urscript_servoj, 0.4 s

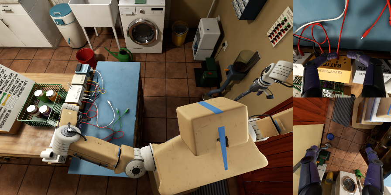R joints 11 131 7 129 -74 42 44, 230 -439 265, 0 0 -100, 0 100 0, 126, tips 0 -74 146, 0 74 147. L joints -44 124 11 81 -47 19 96, 396 605 94, 16 12 -98, -96 25 -12, 21, tips 0 19 130, 0 -19 131. Torso joints 566. Base. Camera -54 227 1077, 47 -9 -88, -24 -97 -3
servoj([0.1876, 2.2940, 0.1171, 2.2567, -1.2829, 0.7347, 0.7749]) # right
rq_move(0) # right
set_thumb([0.000, -0.074, 0.146]) # right
set_index([0.000, 0.074, 0.147]) # right
servoj([-0.7763, 2.1600, 0.1882, 1.4183, -0.8154, 0.3289, 1.6839]) # left
rq_move(212) # left
set_thumb([0.000, 0.019, 0.130]) # left
set_index([0.000, -0.019, 0.131]) # left
set_torso([0.566])
set_base([0.000, 0.000, 0.0000])

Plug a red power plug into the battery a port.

servoj([0.1923, 2.2926, 0.1147, 2.2575, -1.2844, 0.7363, 0.7731]) # right
servoj([-0.6872, 2.0854, 0.1870, 1.7928, -1.0920, 0.0902, 2.3109]) # left
set_index([0.000, -0.018, 0.131]) # left
set_base([0.000, 0.000, -0.0005])
